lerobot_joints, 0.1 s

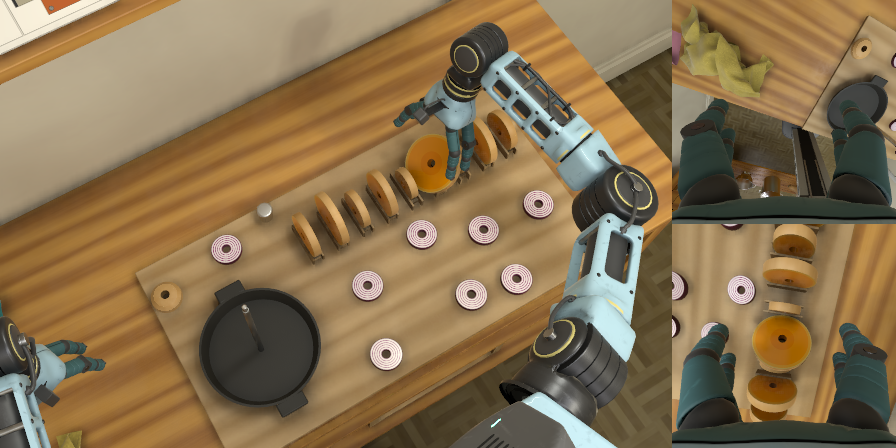R joints 33 70 -19 74 88 -98 6, 459 -497 143, 7 31 -95, 98 -20 0, 112, tips 19 -66 131, 19 66 131, -19 66 131, -19 -66 131. L joints 108 25 -98 54 -77 99 -61, 596 202 293, 0 0 -100, 0 -100 0, 112, tips 19 66 131, 19 -66 131, -19 -66 131, -19 66 131. Torso joints 734. Base. Camera 145 127 1408, 25 -29 -92, -78 -62 -2
{"right_j1.pos": 33.2, "right_j2.pos": 70.4, "right_j3.pos": -19.4, "right_j4.pos": 74.1, "right_j5.pos": 88.3, "right_j6.pos": -97.9, "right_j7.pos": 5.7, "right_grip.pos": 100, "right_thumb_x.pos": 18.6, "right_thumb_y.pos": -66.0, "right_thumb_z.pos": 131.1, "right_index_x.pos": 18.6, "right_index_y.pos": 66.0, "right_index_z.pos": 131.1, "right_middle_x.pos": -18.6, "right_middle_y.pos": 66.1, "right_middle_z.pos": 131.1, "right_ring_x.pos": -18.6, "right_ring_y.pos": -66.2, "right_ring_z.pos": 131.4, "left_j1.pos": 108.1, "left_j2.pos": 24.7, "left_j3.pos": -98.0, "left_j4.pos": 53.8, "left_j5.pos": -76.5, "left_j6.pos": 99.4, "left_j7.pos": -60.8, "left_grip.pos": 100, "left_thumb_x.pos": 18.6, "left_thumb_y.pos": 66.1, "left_thumb_z.pos": 131.0, "left_index_x.pos": 18.6, "left_index_y.pos": -66.1, "left_index_z.pos": 131.0, "left_middle_x.pos": -18.6, "left_middle_y.pos": -66.1, "left_middle_z.pos": 131.0, "left_ring_x.pos": -18.6, "left_ring_y.pos": 66.1, "left_ring_z.pos": 131.0, "t1.pos": 733.5, "forward.pos": 0.0, "left.pos": 0.0, "turn_left.pos": 0.0}

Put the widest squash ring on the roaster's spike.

{"right_j1.pos": 35.4, "right_j2.pos": 67.8, "right_j3.pos": -21.1, "right_j4.pos": 70.9, "right_j5.pos": 86.5, "right_j6.pos": -99.3, "right_j7.pos": 5.4, "right_grip.pos": 100, "right_thumb_x.pos": 18.6, "right_thumb_y.pos": -65.8, "right_thumb_z.pos": 131.2, "right_index_x.pos": 18.6, "right_index_y.pos": 65.7, "right_index_z.pos": 131.2, "right_middle_x.pos": -18.6, "right_middle_y.pos": 66.0, "right_middle_z.pos": 131.2, "right_ring_x.pos": -18.6, "right_ring_y.pos": -66.2, "right_ring_z.pos": 131.5, "left_j1.pos": 108.1, "left_j2.pos": 24.6, "left_j3.pos": -98.0, "left_j4.pos": 53.7, "left_j5.pos": -76.5, "left_j6.pos": 99.4, "left_j7.pos": -60.8, "left_grip.pos": 100, "left_thumb_x.pos": 18.6, "left_thumb_y.pos": 66.1, "left_thumb_z.pos": 131.0, "left_index_x.pos": 18.6, "left_index_y.pos": -66.1, "left_index_z.pos": 131.0, "left_middle_x.pos": -18.6, "left_middle_y.pos": -66.1, "left_middle_z.pos": 131.0, "left_ring_x.pos": -18.6, "left_ring_y.pos": 66.1, "left_ring_z.pos": 131.0, "t1.pos": 733.5, "forward.pos": 0.0, "left.pos": 0.0, "turn_left.pos": 0.0}
